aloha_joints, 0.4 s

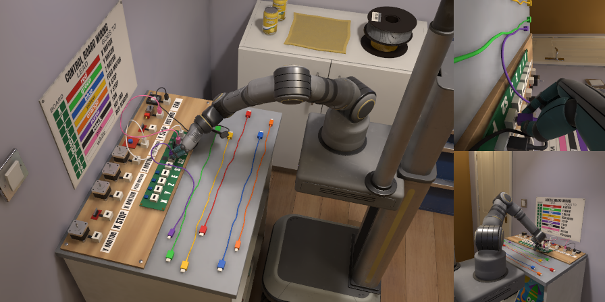R joints -48 53 -48 112 -45 -69 -1, 557 165 903, 71 11 -70, 6 97 22, 0, tips 7 36 103, 14 54 106, 6 38 53. Torso joints 571. Base. Camera 164 1054 1960, 17 -66 -74, -97 -24 0
[-0.842, 0.932, -0.845, 1.957, -0.793, -1.200, -0.014, 0.00, 0.007, 0.036, 0.103, 0.014, 0.054, 0.106, 0.006, 0.038, 0.053, 0.571, 0.000, 0.000, 0.000]

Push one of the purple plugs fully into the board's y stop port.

[-0.801, 0.958, -0.808, 1.954, -0.749, -1.235, -0.014, 0.00, 0.015, 0.055, 0.094, 0.018, 0.027, 0.094, 0.006, 0.038, 0.053, 0.571, 0.000, 0.000, 0.000]
